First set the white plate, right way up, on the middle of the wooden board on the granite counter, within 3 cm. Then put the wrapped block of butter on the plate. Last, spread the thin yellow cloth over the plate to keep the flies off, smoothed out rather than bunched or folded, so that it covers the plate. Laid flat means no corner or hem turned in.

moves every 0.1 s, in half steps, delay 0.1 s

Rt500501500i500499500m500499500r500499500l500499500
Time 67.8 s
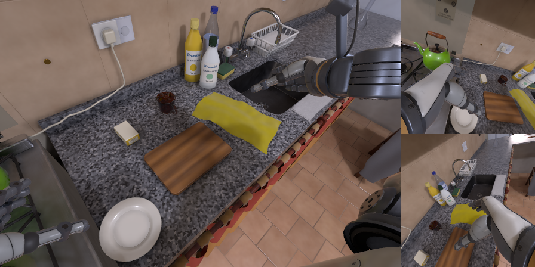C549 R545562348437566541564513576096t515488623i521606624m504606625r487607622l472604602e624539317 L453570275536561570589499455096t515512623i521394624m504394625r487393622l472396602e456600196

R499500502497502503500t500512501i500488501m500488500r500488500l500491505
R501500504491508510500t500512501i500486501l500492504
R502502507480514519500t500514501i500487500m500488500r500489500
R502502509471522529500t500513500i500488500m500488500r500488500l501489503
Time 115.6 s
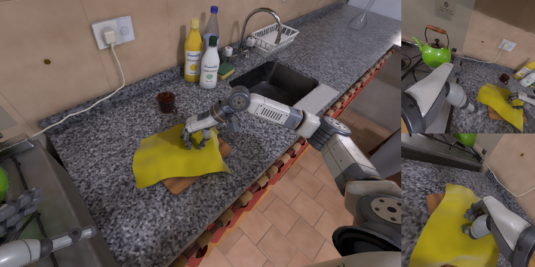C549 R505631348494599486400495504017t516530624i521563626m504562625r487563622l473565609e595594336 L453578275536561570589499455096t515512623i521394624m504394625r487393622l472396602e456608195

R484502506i500498500m500499500r500497500l500497500
R486502506t500506499i499495499m500498499r500494500l500494500
R490500506t501513497i499492498m500496499
R493500504t501514496i499493497r500496500l500496500
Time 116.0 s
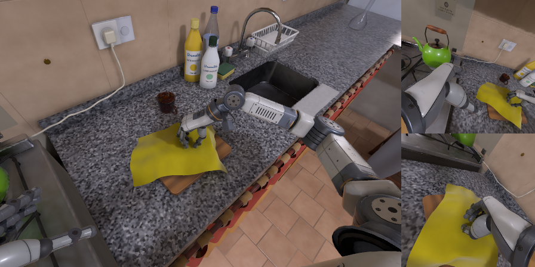C549 R502631349494599486400495504012t516533623i521559625m504561625r488558621l473560609e592594337 L453578275536561570589499455096t515512623i521394624m504394625r487393622l472396602e456608195

Rt500502500i500499500m500499500
Rt499490503i501507502m500504501r500507500l500506500
hold
Rr500509500
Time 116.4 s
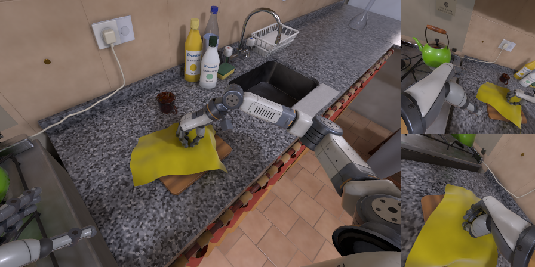C549 R501631350494599486400495504010t516536623i521559625m504561625r488559621l473561609e591594337 L453578275536561570589499455096t515512623i521394624m504394625r487393622l472396602e456608195

Ri500502500r500503500
Rr500500501
R500498500t499486500i500511500m500511500r500509500l500511500
R500492500t499470499i500523500m500523500r500520500l498522500
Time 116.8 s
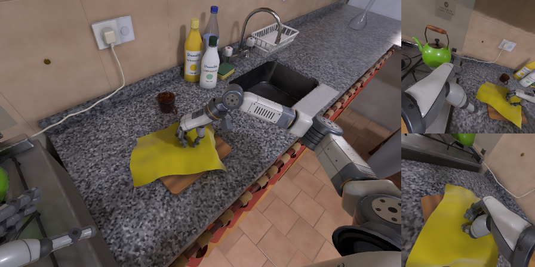C549 R501631350494599486400495504016t515532624i521563625m504563625r488564622l473565609e591594337 L453578275536561570589499455096t515512623i521394624m504394625r487393622l472396602e456608195

R500482500t500467498i500521500r500517500l499521500
R504472501501496502500t500483499m500513500r500513500l500512499
R509472505503490505500t500499501
R516480511506480508500t500506501l501501500
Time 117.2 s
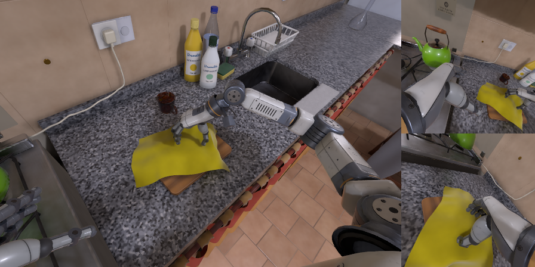C549 R502626350493599487400493502069t515501623i521585625m504586625r487585622l472588609e591593337 L453578275536561570589499455096t515512623i521394624m504394625r487393622l472396602e456608195

R521486514508474508500i500501500
R523492513508472508500
R523492513508472510500
R525494513508470510500
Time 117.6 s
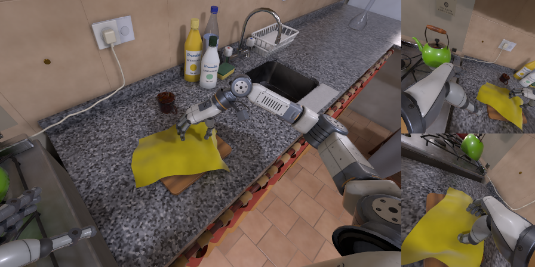C549 R506623353489599491402487483065t515507624i521586625m504586625r487587622l473589609e593593337 L453578275536561570589499455096t515512623i521394624m504394625r487393622l472396602e456608195

R525492515508470510500
R522492512508472508500
R518494511506478508500
R512496508505484505500
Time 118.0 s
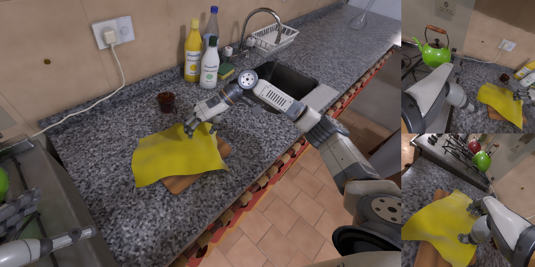C549 R511622356483598494409482462065t515507624i521586625m504586625r487587622l473589609e594593337 L453578275536561570589499455096t515512623i521394624m504394625r487393622l472396602e456608195

R507498504503490503500
hold
hold
R501506498
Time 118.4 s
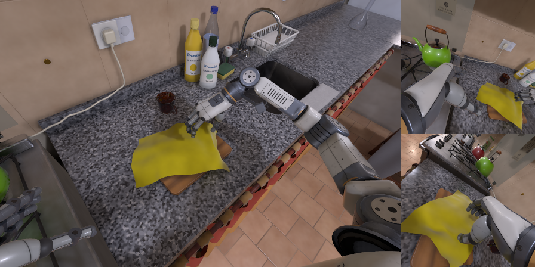C549 R512621357481598494412480456065t515507624i521586625m504586625r487587622l473589609e594593337 L453578275536561570589499455096t515512623i521394624m504394625r487393622l472396602e456608195

R501512498
R501518496
R499524496
R493524496e500502500
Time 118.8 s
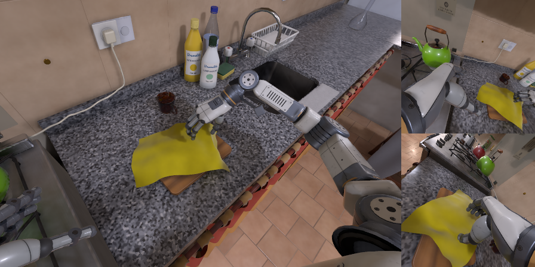C549 R512624356481598494412481456065t515507624i521586625m504586625r487587622l473589609e594594336 L453578275536561570589499455096t515512623i521394624m504394625r487393622l472396602e456608195

R485522496
R482518497
R484516498
R486516498
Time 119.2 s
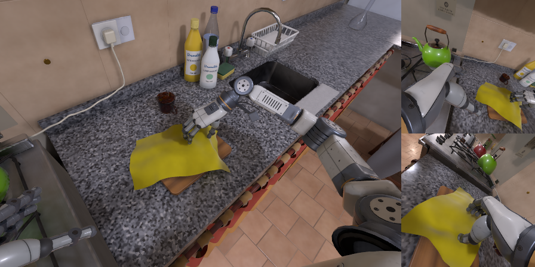C549 R509629355481598494412481456065t515507624i521586625m504586625r487587622l473589609e593595336 L453578275536561570589499455096t515512623i521394624m504394625r487393622l472396602e456608195

R486516498
R488516499
R490514499
R494510500
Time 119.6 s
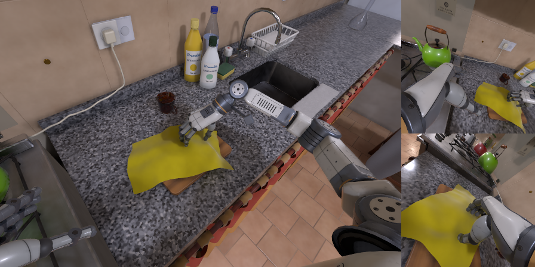C549 R506632355481598494412481456065t515507624i521586625m504586625r487587622l473589609e590596336 L453578275536561570589499455096t515512623i521394624m504394625r487393622l472396602e456608195

R496506501
hold
hold
Rm501500500
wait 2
R500502500501500498500
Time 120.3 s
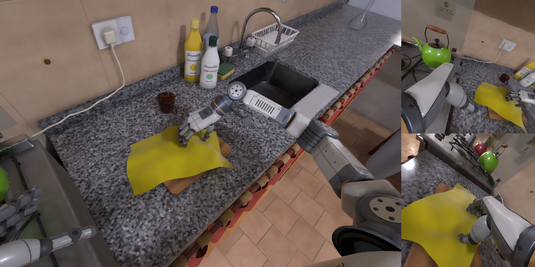C549 R505633355481598494412481456065t515507624i521586625m504586625r487587622l473589609e589597336 L453578275536561570589499455096t515512623i521394624m504394625r487393622l472396602e456608195

R502502501501500496500
R504502499502500494500
R506504500504500495500m500499500
R514504504
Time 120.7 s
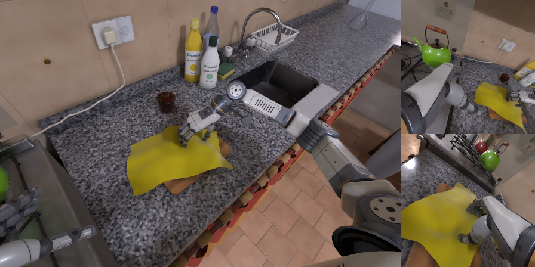C549 R506633355483599496412483456065t515507624i521586625m504588625r487587622l473589609e589597336 L453578275536561570589499455096t515512623i521394624m504394625r487393622l472396602e456608195

R519504505501500496500
R523506506m499497500
R525506507
R525506509m500495500
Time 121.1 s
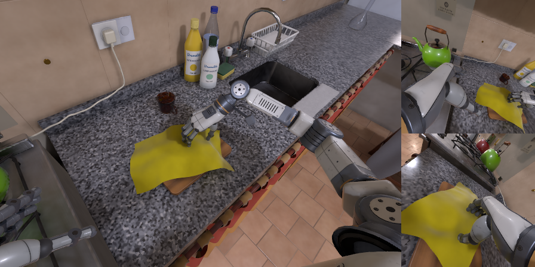C549 R509633356484599496412484456066t515507624i521586625m504589625r487587622l473589609e592596336 L453578275536561571589499455096t515512623i521394624m504394625r487393622l472396602e456608195

R525508509
R525508509m500494500
R523508506m500494500
R517508505m500493500
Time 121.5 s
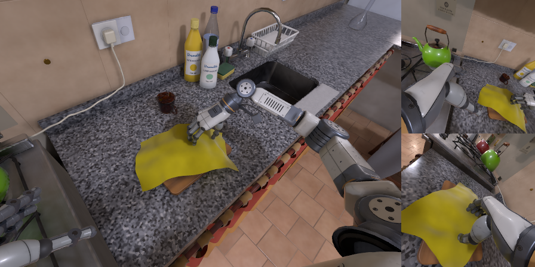C549 R514632357484599497412484456066t515507624i521586625m504589625r487587622l473589609e595596336 L453578275536561571589499455096t515512623i521394624m504394625r487393622l472396602e456608195

R514510504
hold
Rm501493501
hold
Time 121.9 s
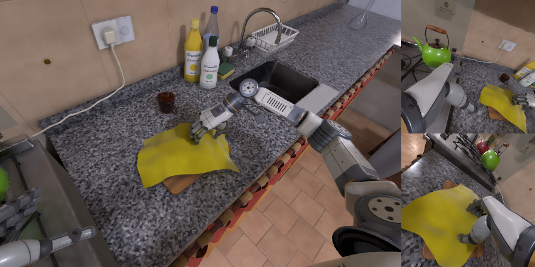C549 R516632358483599496412483456065t515507624i521586625m504587625r487587622l473589609e597595335 L453578275536561571589499455096t515512623i521394624m504394625r487393622l472396602e456608195

Rm501492501
R504510501
R504506501
R504496501
R504478501m500495500
R502458501m500500499
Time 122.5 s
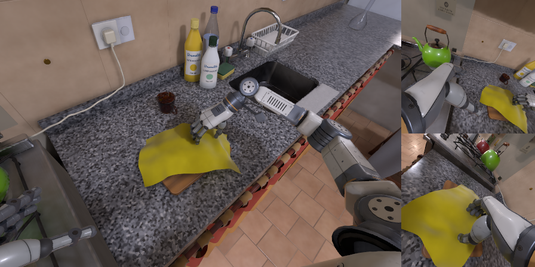C549 R516631358485599496412485456062t515507624i521586625m504581626r487587622l473589609e597595335 L453578275536561570589499455096t515512623i521394624m504394625r487393622l472396602e456608195

R504444501499504502500m500505499
R511440505498508506500m500506500r500501500
R526440511496516514500t500492500i500508500m500512500r500508500l500507497
R541442515492526521500
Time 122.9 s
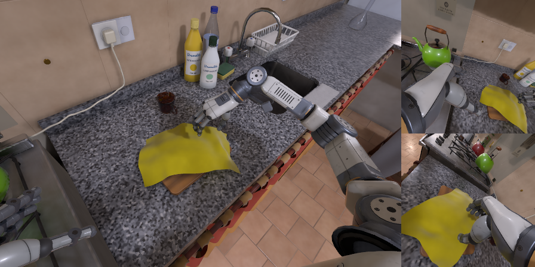C549 R518619359482598497410482460065t515507624i521587625m504586625r487588622l473589609e598592336 L453578275536561570589499455096t515512623i521394624m504394625r487393622l472396602e456608195

R551444518491534525500e586474472
R557444520491536526500l500500501e593462463
R557446520491536526500
R552448521493536527500l499500500
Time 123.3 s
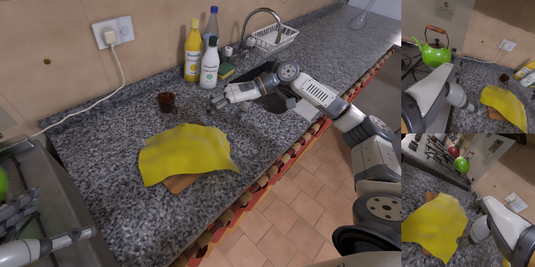C549 R528607363463593497408463484080t515499624i521594625m504594625r487594622l473595607e615586330 L453578275536561570589499455096t515512623i521394624m504394625r487393622l472396602e456608195

R543460516494528521500
R528474510496518514500l499503499
R513486506498510508500
R506496502
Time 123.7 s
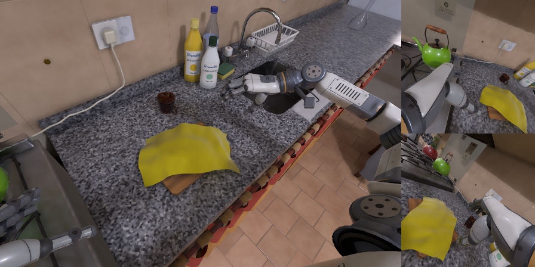C549 R536599366451587502413450503081t515499624i521594625m504594625r487595622l472594607e628576322 L453578275536561570589499455096t515512623i521394624m504394625r487393622l472396602e456608195

hold
hold
hold
hold
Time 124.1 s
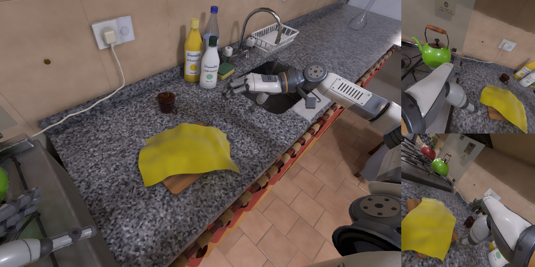C549 R536599366450587502413450504081t515499624i521594625m504594625r487595622l472596607e629574321 L453578275536561570589499455096t515512623i521394624m504394625r487393622l472396602e456608195

hold
hold
hold
hold
